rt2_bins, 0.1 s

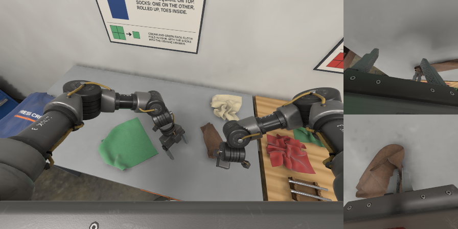R 374 -241 840, 25 -8 -97, -93 27 -26, 7. L 400 -36 878, -33 -38 -86, 74 -67 1, 100. Base. Head 0 54. Camera 122 0 1561, 58 0 -81, 0 -100 0

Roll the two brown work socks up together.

0 128 128 128 128 128 128 241 128 128 128 128 128 128 24 128 128 128 128 128
